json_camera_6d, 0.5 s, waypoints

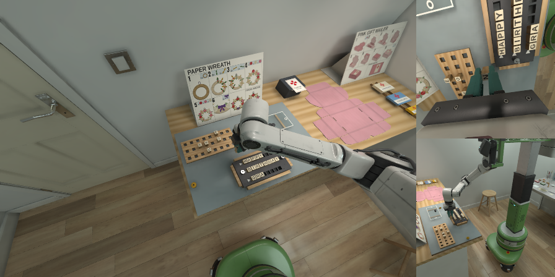R 134 38 599, 0 48 88, 34 83 -45, 17. Base. Head -20 61. Camera 670, 0 -49 -87
{"arm": {"position": [0.134, 0.038, 0.599], "rotation": [0.939, -0.302, 0.164, 0.344, 0.826, -0.447], "gripper": 0.017}, "base": [0.000, 0.000, 0.000], "head": [-0.351, 1.063]}

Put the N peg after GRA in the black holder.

{"arm": {"position": [0.249, 0.114, 0.569], "rotation": [0.939, -0.303, 0.164, 0.344, 0.823, -0.453], "gripper": 0.010}, "base": [0.000, 0.000, 0.000], "head": [-0.348, 1.063]}
